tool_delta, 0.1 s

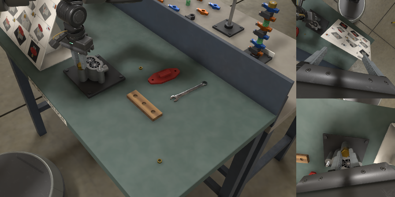R -232 715 867, 0 100 0, -87 0 49, 22. L -437 356 1086, 0 100 0, -86 0 50, 110. Base. Camera 803, 2 72 70, 100 -2 0

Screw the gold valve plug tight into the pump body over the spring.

R500500500500500500511 L500500500 B500500500
